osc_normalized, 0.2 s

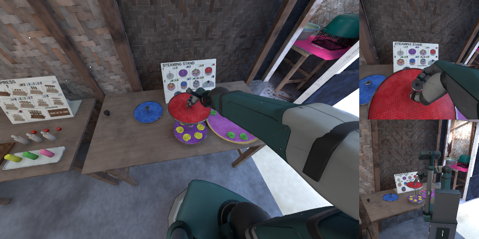R 429 334 278, -2 55 -84, 100 4 0, 24, tips 15 27 124, 22 65 125, 4 66 125. Base. Head 24 53. Camera 7 203 709, 55 25 -80, 41 -91 0

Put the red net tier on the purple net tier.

[0.006, -0.088, -0.108, -0.005, 0.005, -0.027, 0.82, 0.000, -0.007, 0.000, 0.000, 0.006, 0.000, 0.000, 0.000, 0.000, 0.000, 0.000, 0.000, 0.000, 0.000]
